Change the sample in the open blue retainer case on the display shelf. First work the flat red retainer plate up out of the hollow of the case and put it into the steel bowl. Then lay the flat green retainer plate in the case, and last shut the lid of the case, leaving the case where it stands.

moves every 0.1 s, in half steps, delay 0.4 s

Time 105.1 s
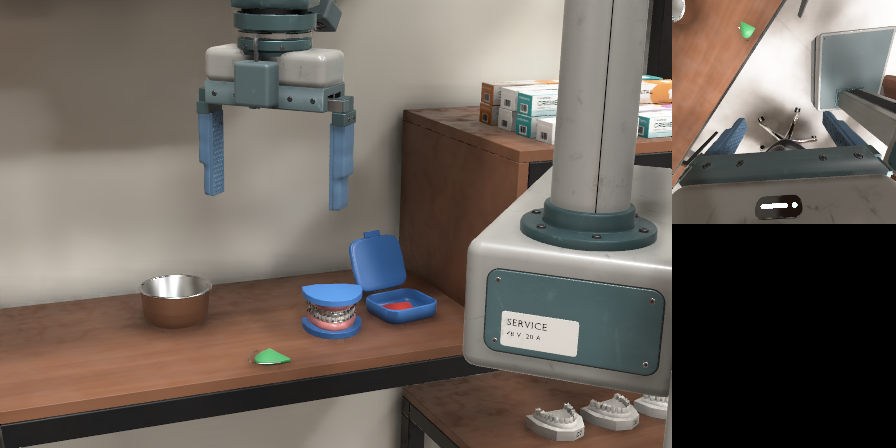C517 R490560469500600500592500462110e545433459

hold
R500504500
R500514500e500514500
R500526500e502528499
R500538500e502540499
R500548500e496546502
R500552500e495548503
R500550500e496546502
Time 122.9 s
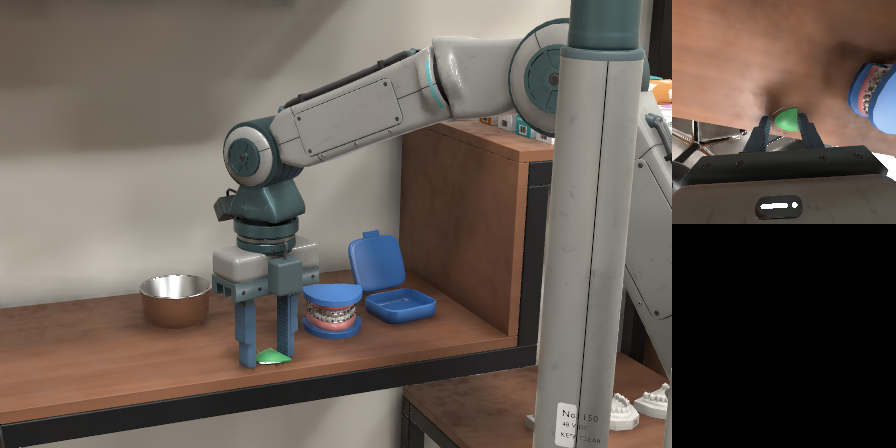C517 R485617515500600500577500564041e555533470

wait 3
R507476505
R515450515
R529432528500502500500
R544432540500504500500
R563446553500506500500
R573466560500508500500
R580482564500508500500
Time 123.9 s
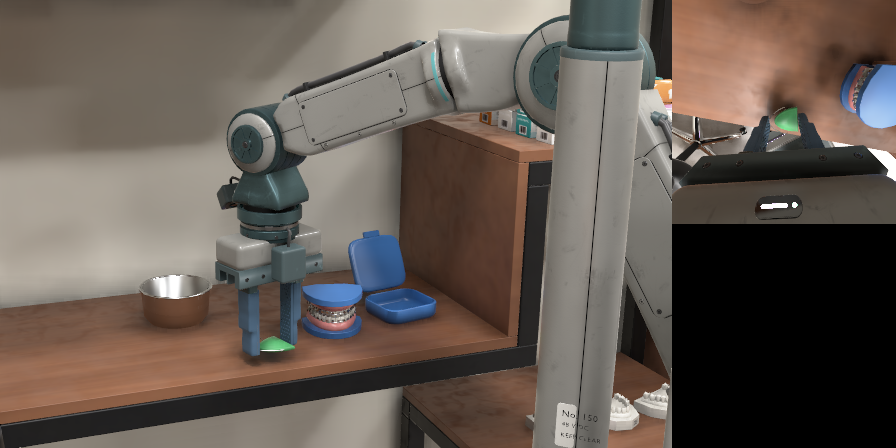C517 R486612517500600500577500564041e557532469

R583490562500508500500
R583492562499508498500
R580496564501508497500
R568514568502506499500e510508522
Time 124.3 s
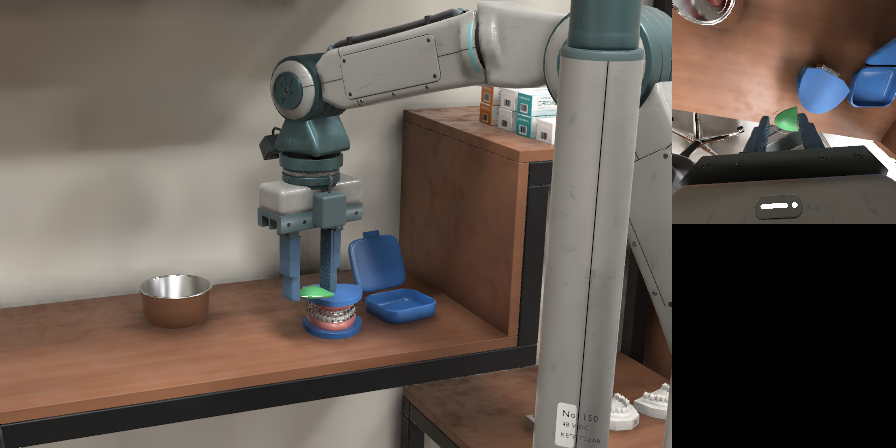C517 R498601527500600500579501561041e563529470

R554534566500504500500e501514531
R537542555500504500500
R521540539
R509524520
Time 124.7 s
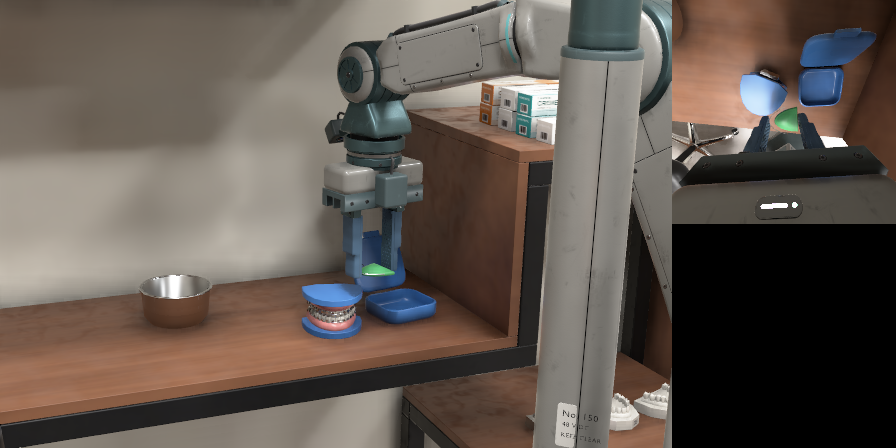C517 R514599539500600499582500557041e570528473

hold
hold
hold
hold
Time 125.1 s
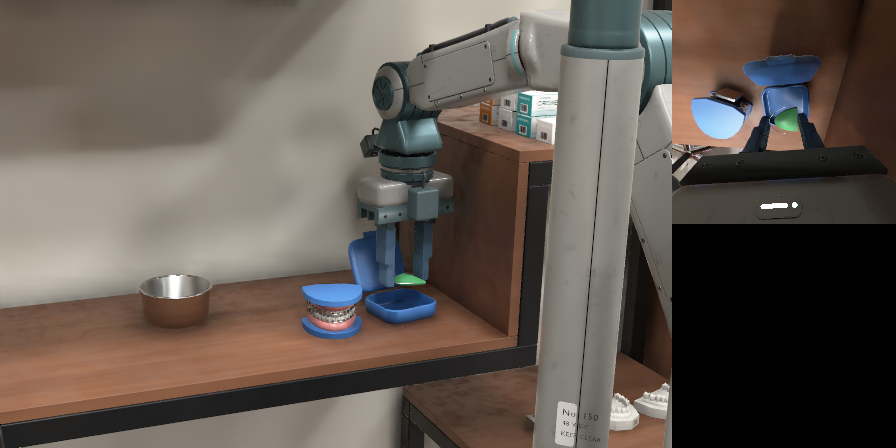C517 R524607552500600500584500554041e570531479

R496512505
R492524507
R494530506
R498524501
R500524500
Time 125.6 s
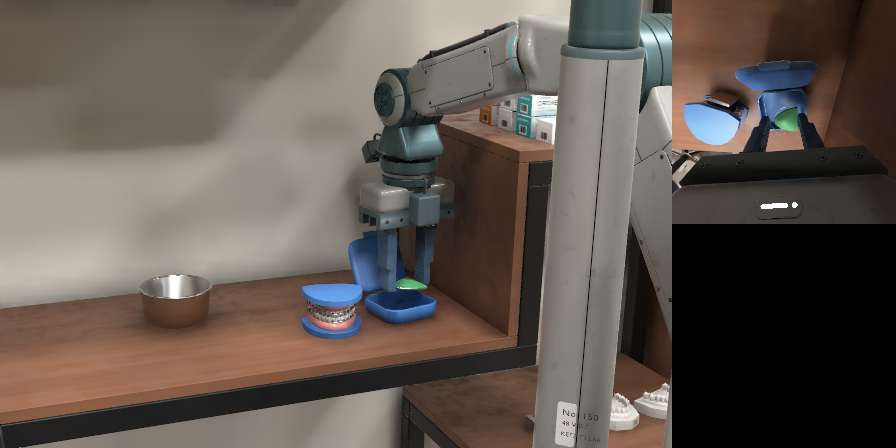C517 R525608553500600500584500554041e569532480

R500522500
R500514500
R500504500500500500510
R500502500500500500505
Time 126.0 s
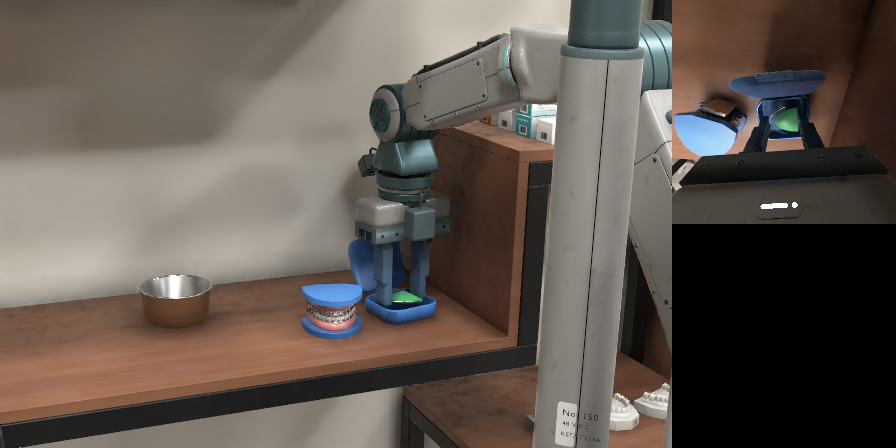C517 R523613554500600500584500554041e568533482

hold
hold
hold
hold
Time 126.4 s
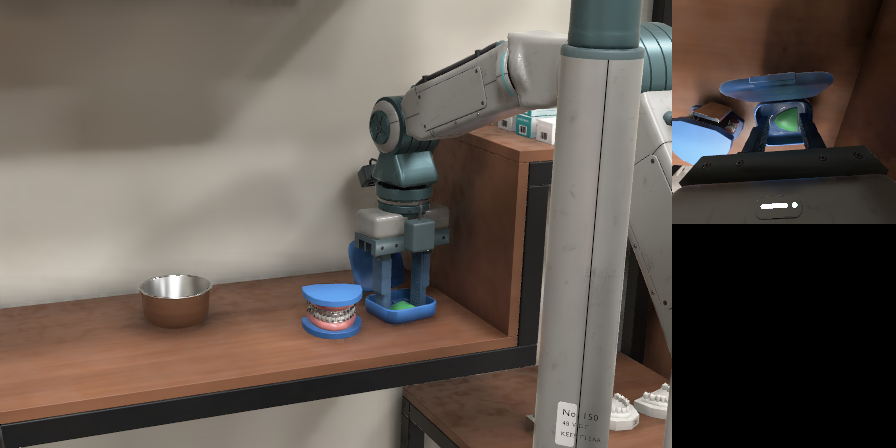C517 R523616554500600500584500554051e568534482

hold
R500480500
R502458499
R502440499499500498500
R500440500496500497536
R491454512496500497500
R481474528496500497540
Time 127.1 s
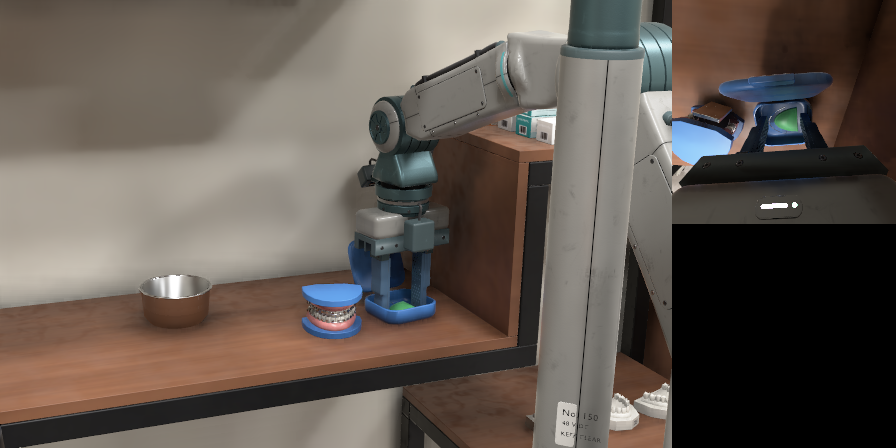C517 R523615554500600500584500554046e568534482

R473492542496500497500
R470502546497500499500
R473506542497500499500
R479506536
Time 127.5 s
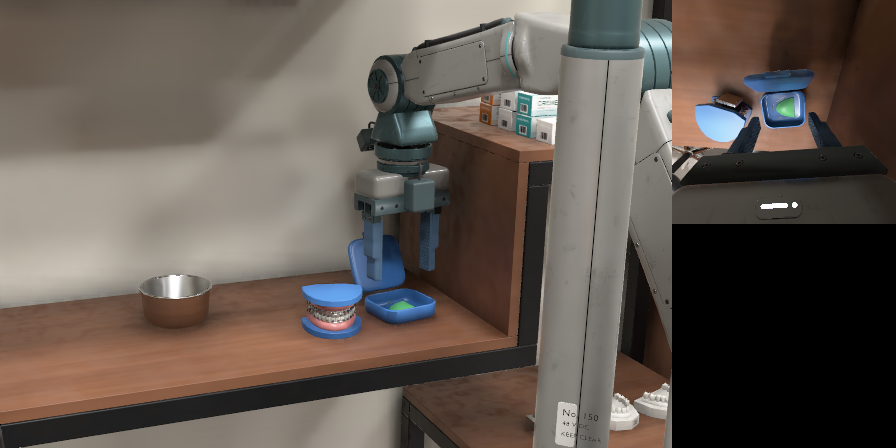C517 R523603555501600498584500554082e568534482

R487504523
hold
hold
hold
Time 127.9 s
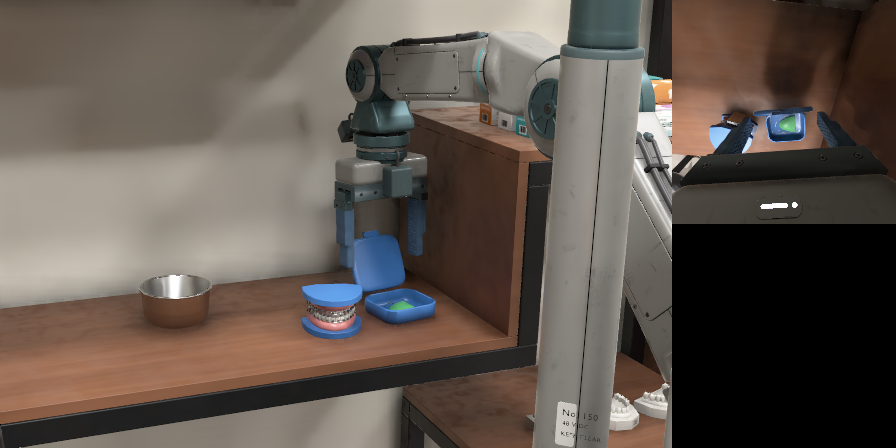C517 R517603564503600496584500554094e562543492

R500500500500500500479
hold
hold
hold
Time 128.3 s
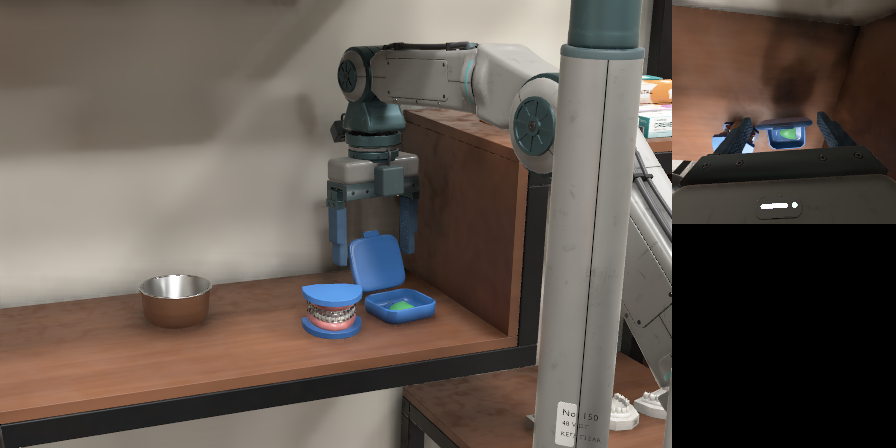C517 R515603567503600496584500554094e560547495

hold
R503498496507500505500
R504496495515500510500
R505494493524500514500
R506494490527500517500
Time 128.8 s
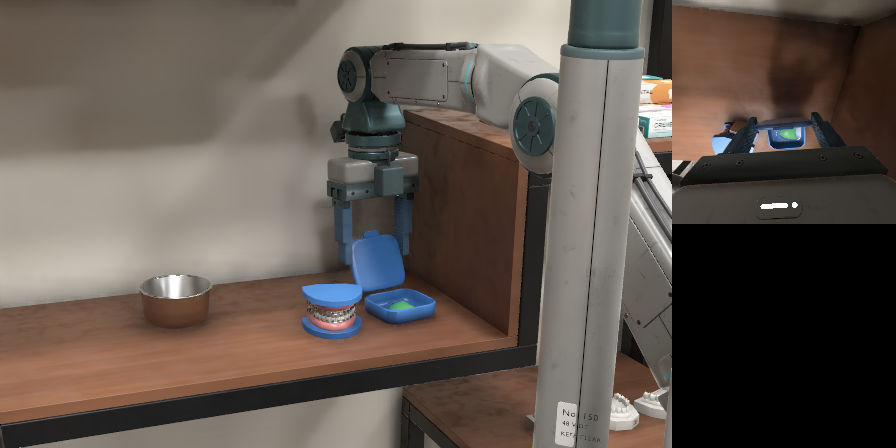C517 R515603567503600495584500554077e560547495

R508494489528500519500
R508496489528500519500
R508496489528500519500
R509496486528500519500
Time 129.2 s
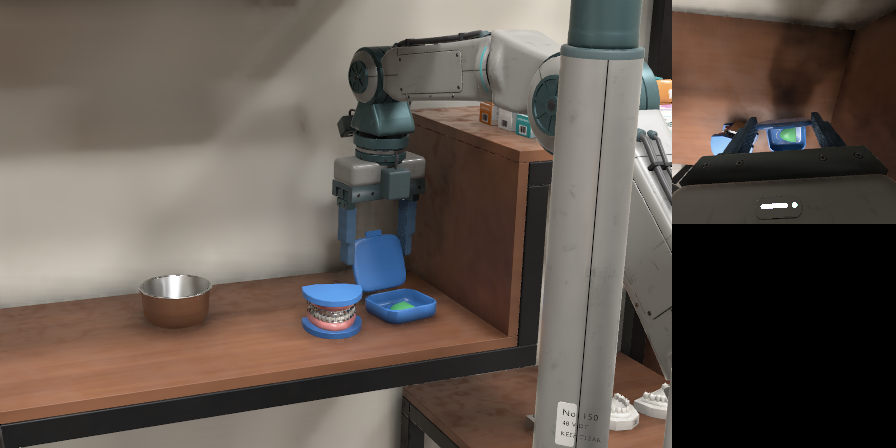C517 R516603566496600505584500554077e564539488

R508498489528500519500
R508500489528500519500
R508500489528500519500
R508502489527500517500
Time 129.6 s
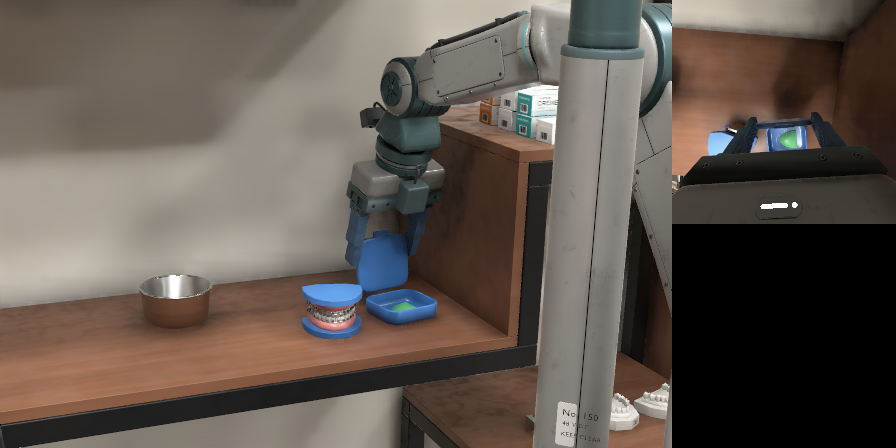C517 R517602564483595527584500554077e573528475

R506502490521500514500
R505502493515500510500
R503502496507500505500
R502502499503500501510
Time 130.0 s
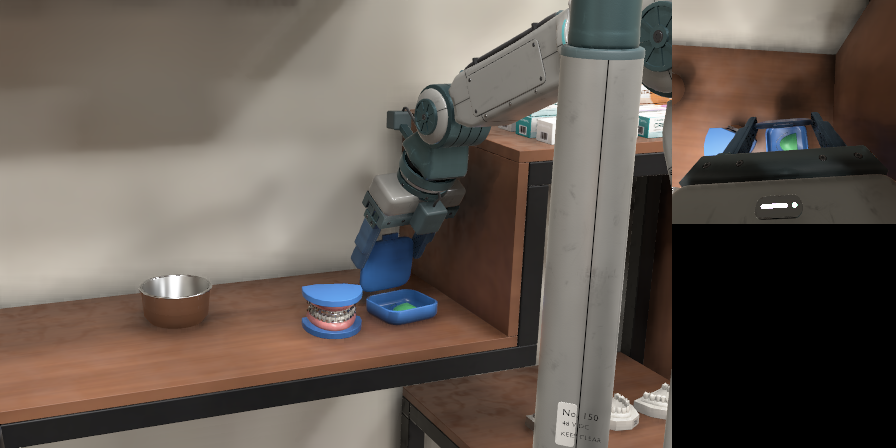C517 R519601562471585544584500554077e579522464

hold
hold
hold
R499496503497500499500
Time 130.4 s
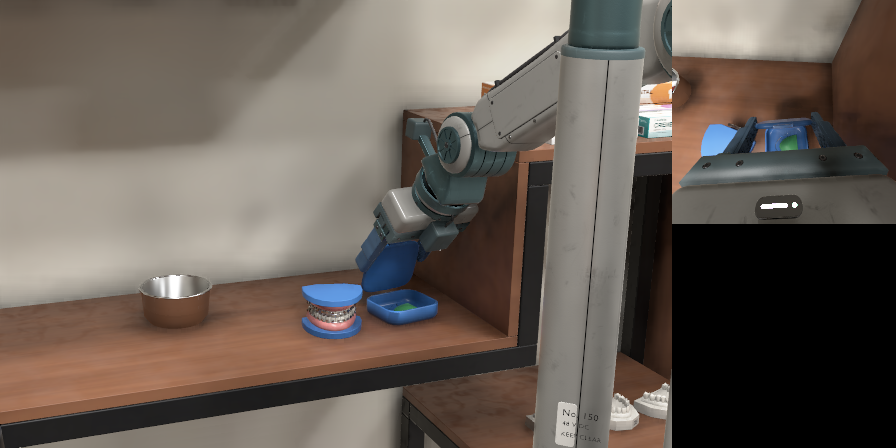C517 R520601560463574556584500554077e582520459

R492482511493500495500
R487468518489500492460
R490472515490500494460
R497486504494500497466
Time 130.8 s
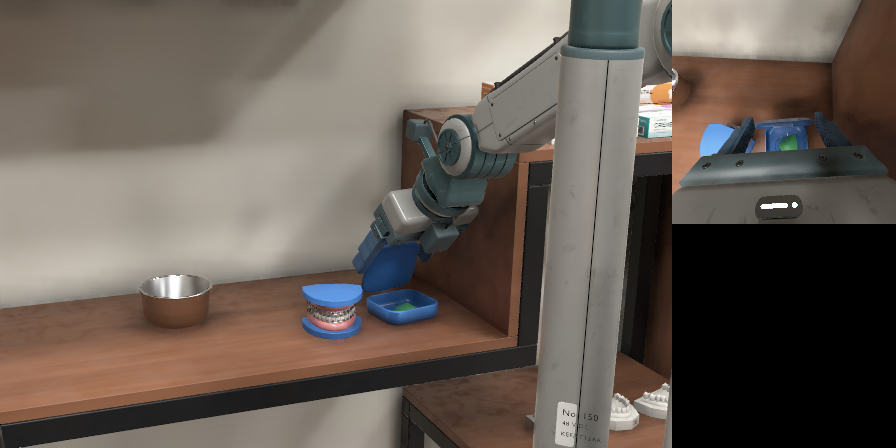C517 R520602560464574557584500554087e582520459

R509502486
R520514469
R524524460500500500500
R524532460
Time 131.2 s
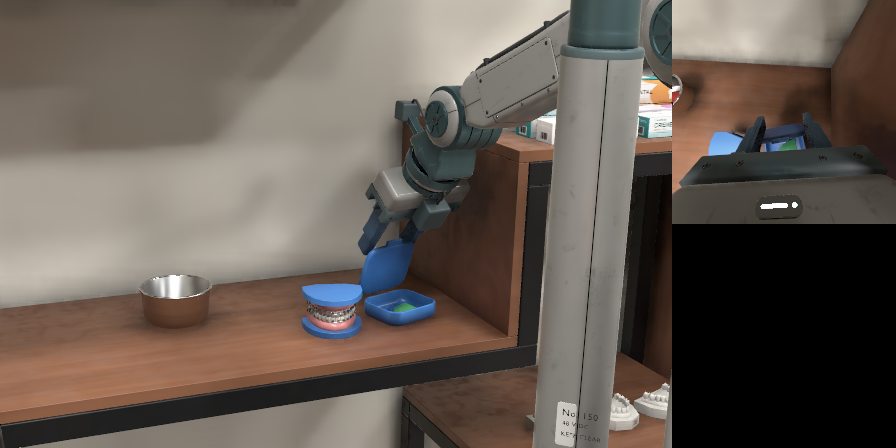C517 R518597563467579552584500554046e581521461

R521540468
R517540477
R509532488
R503522494
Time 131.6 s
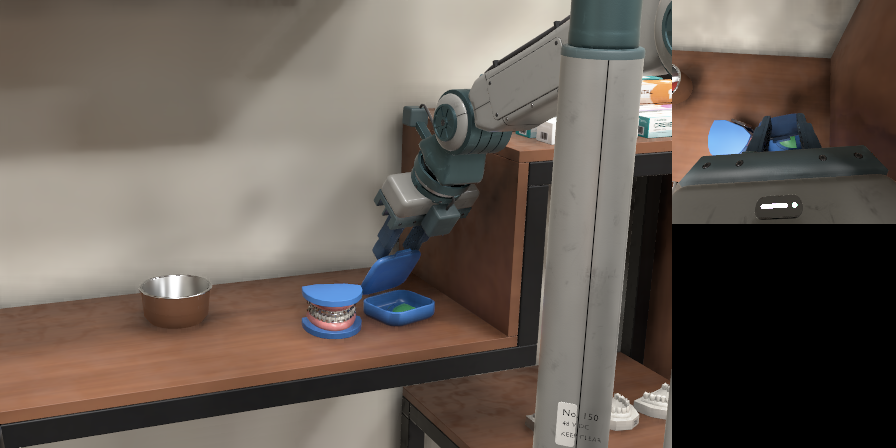C517 R521599557467580551584500554036e583520457

R503518496
R501514497
R502508499
hold
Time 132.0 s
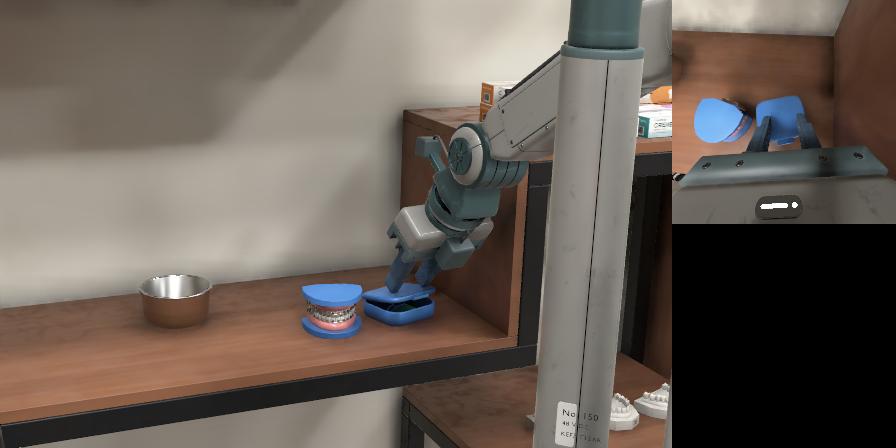C517 R525607552467580551584500554036e584519455

hold
R501478497
R503452489497500499540
R505438459500500500540
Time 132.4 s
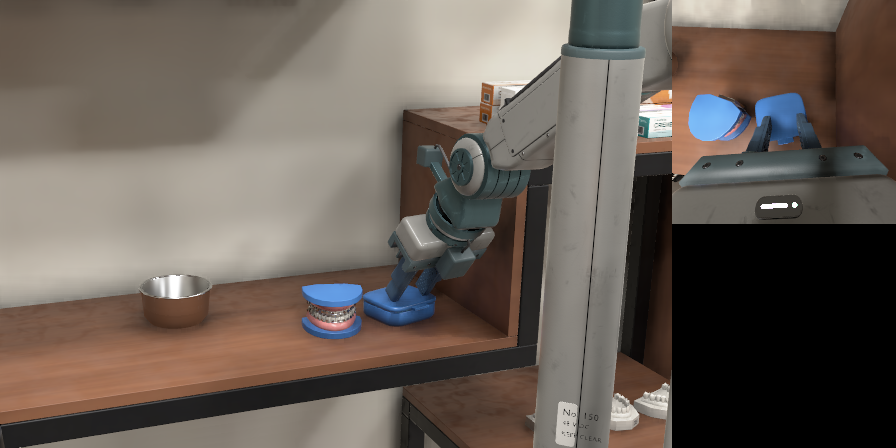C517 R525609552467579551584500554036e584519456

R509450429500500500540
R509464425500500500534
R510478442
R505490468
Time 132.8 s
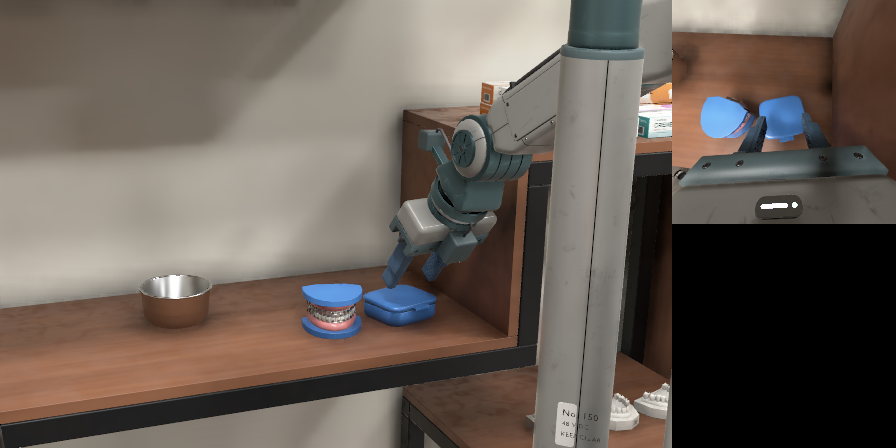C517 R526603550467580551584501554065e585519453

hold
hold
hold
R500500500
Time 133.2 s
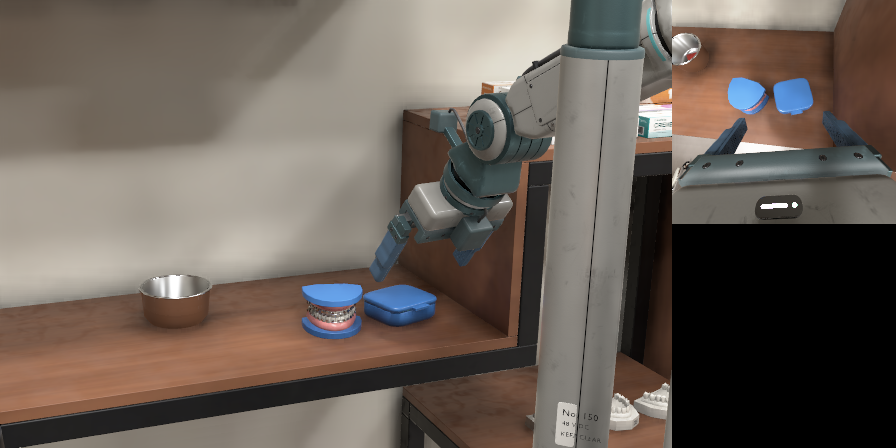C517 R527596536467580551584500554110e591517438

hold
hold
hold
hold
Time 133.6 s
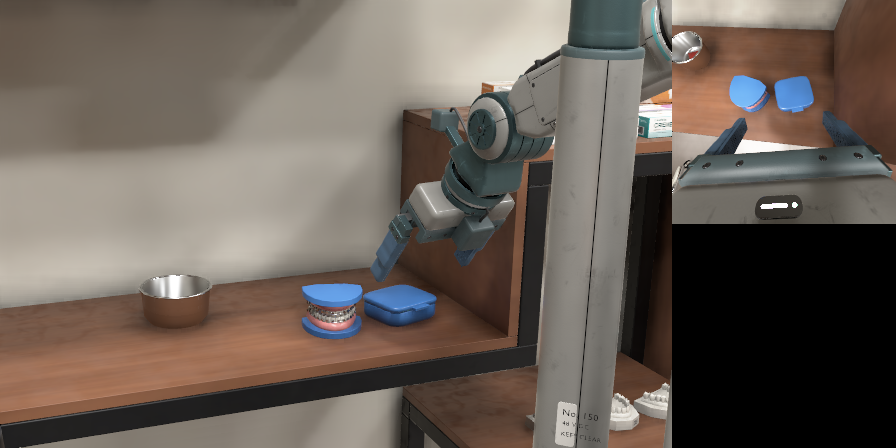C517 R527596535467580551584500554110e591516437

hold
hold
hold
hold
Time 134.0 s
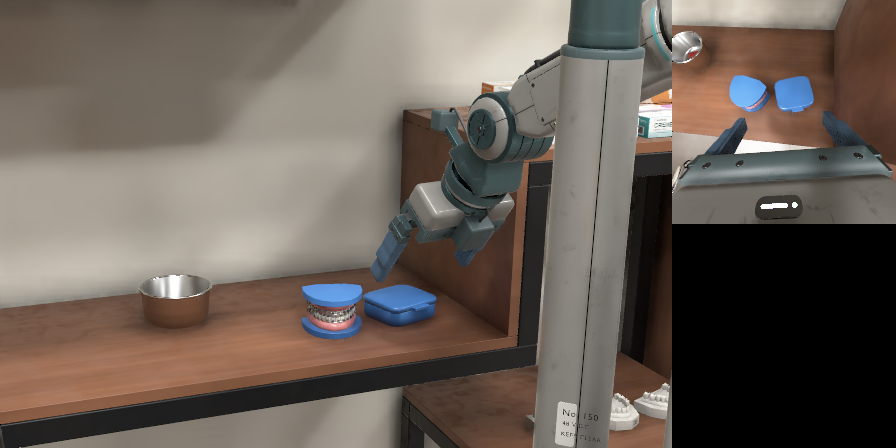C517 R527596535467580551584500554110e591516437

hold
hold
hold
hold
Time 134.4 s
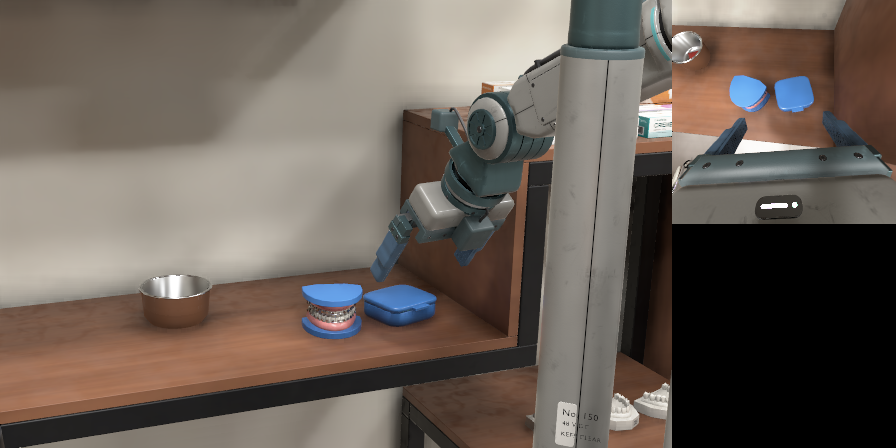C517 R527596535467580551584500554110e591516437

done
